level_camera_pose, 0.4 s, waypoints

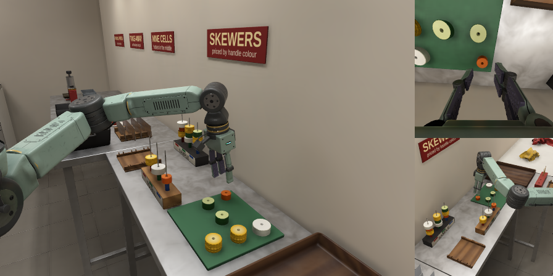R 51 390 738, 13 99 10, -56 -1 83, 44. Camera 489, 0 35 94, 100 0 0
R513597435513599510444499583044

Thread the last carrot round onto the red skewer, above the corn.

R515613435514598510444499583044
